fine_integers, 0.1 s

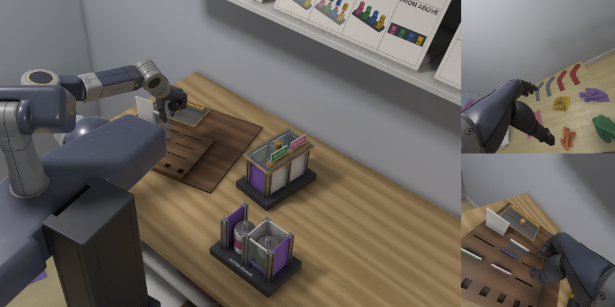R 261 -694 145, 0 6 -100, 3 -100 -6, 12, tips 15 28 124, 15 66 125, 6 44 74, -9 40 66, -21 39 60. L 545 -43 337, 0 0 -100, -100 0 0, 96, tips 15 12 123, 21 -106 124, 4 -106 125, -13 -107 122, -28 -104 102. Base. Camera -668 465 1292, 39 -64 -66, -85 -53 1
26087,-69441,14511,-30762,-514,40,1222,1521,2771,12422,1539,6613,12533,640,4373,7436,-944,3975,6556,-2141,3884,5952,54461,-4259,33723,-22212,22214,41,9600,1507,1199,12309,2109,-10567,12423,401,-10620,12530,-1253,-10689,12154,-2814,-10438,10221,0,0,0

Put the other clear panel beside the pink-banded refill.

29485,-70925,13988,-30738,-760,-15,1213,1524,2820,12419,1523,6582,12529,635,4382,7456,-946,3976,6569,-2080,3887,5894,54476,-4278,33718,-22213,22217,52,9600,1507,1199,12309,2109,-10567,12423,401,-10621,12530,-1253,-10689,12154,-2814,-10438,10221,0,-1,2
